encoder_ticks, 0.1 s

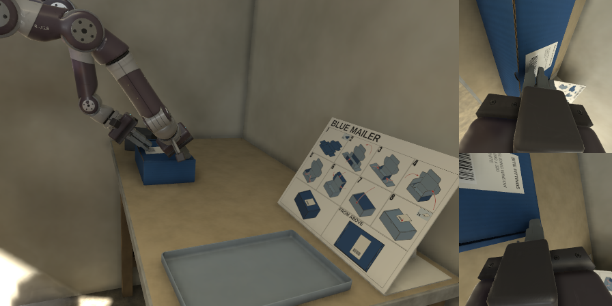R joints -7 68 16 62 -74 -29 -10, 666 -7 897, 54 54 -65, 78 -3 62, 0. L joints -8 39 50 83 -2 -46 91, 561 109 896, 78 -14 -60, 60 -10 80, 7. Torso joints 783. Base. Camera 367 -1048 1235, 38 88 -29, 92 -38 8
1967,2820,2233,2750,1204,1715,1940,0,1953,2493,2622,2993,2023,1530,3081,7,783,0,0,2048

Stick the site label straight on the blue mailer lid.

1966,2782,2245,2781,1212,1725,1937,0,1961,2456,2621,3023,2014,1547,3082,9,783,0,0,2048
